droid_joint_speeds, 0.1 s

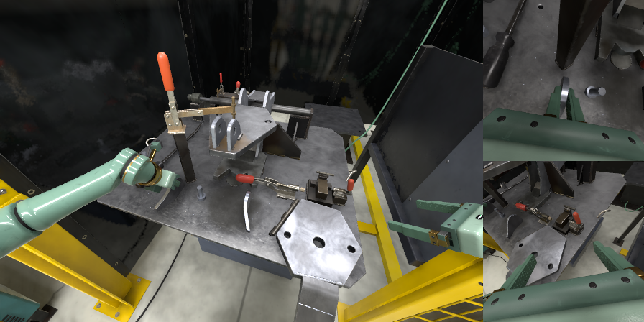R joints 43 75 -41 116 -102 46 -30, 522 -282 184, 54 56 -63, 72 -70 0, 110. L joints 23 61 -22 113 -158 79 10, 519 380 81, 53 -1 -85, -3 -100 0, 12. Torso joints 271. Base. Head 17 41. Camera 175 26 563, 72 22 -66, 30 -95 0

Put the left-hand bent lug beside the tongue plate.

[0.00, 0.00, 0.00, 0.00, 0.00, 0.00, 0.00, 0.00, 0.18, 0.22, 0.08, 0.32, 0.33, 0.32, -0.09, 1.00, 0.000, 0.000, 0.000, 0.00, 0.00, 0.00]
